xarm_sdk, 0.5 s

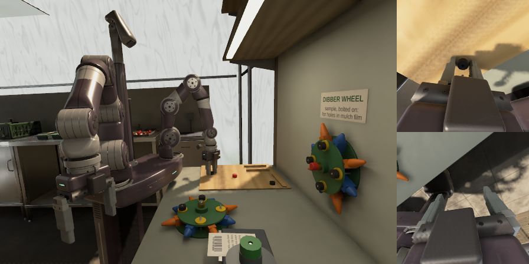R 229 -401 147, 1 0 -100, 0 -100 0, 94. L 242 305 22, 0 0 -100, -46 -89 0, 35. Base. Camera 634 -662 403, -43 89 -15, 90 43 -4
right.set_servo_cartesian([229.3, -401.1, 147.3, 179.7, -0.4, 0.1])
right.set_gripper_position(850)
left.set_servo_cartesian([241.8, 305.0, 22.4, 179.8, 0.1, -27.3])
left.set_gripper_position(321)
base.move(0.0, 0.0, 0.0)

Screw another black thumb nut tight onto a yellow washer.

left.set_servo_cartesian([241.2, 304.6, 21.8, 179.8, 0.1, -27.3])
left.set_gripper_position(4)
base.move(0.0, -0.1, 0.0)
